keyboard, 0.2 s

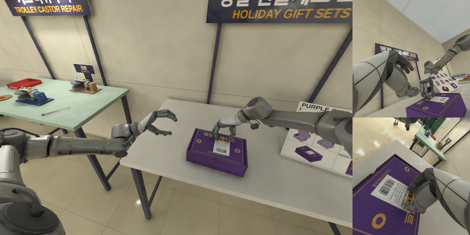R 245 505 540, -1 100 0, -92 0 38, 36, tips 14 24 134, 25 76 136, 7 76 135, -11 77 132. L -22 389 497, 94 35 1, -33 88 -34, 53, tips 13 -16 134, 25 -85 136, 6 -86 136, -12 -86 131. Base. Head 23 34. Camera 1404, 0 57 82, 100 0 0

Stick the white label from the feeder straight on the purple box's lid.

R> d2 r24 z6 thumb 0 -4 0 index 0 4 -1 middle 0 5 0 ring 0 4 0 L> f1 w1 x1
